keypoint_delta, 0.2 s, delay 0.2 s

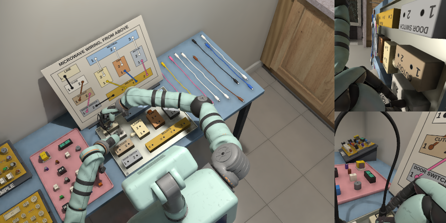R -352 1239 602, -28 77 -58, -94 -9 33, 3, tips 15 28 105, 13 50 106, 5 38 53. L -317 1237 546, -31 78 55, -84 6 -55, 3, tips 10 -28 104, 13 -50 106, 6 -38 53. Base. Camera 1289, -6 88 47, 100 6 0

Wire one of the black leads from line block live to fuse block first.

R499502500509500497492498503t498494499i499506500m500501503 L499501501493501495509500505t502507500i499493500m500499503 B500500500
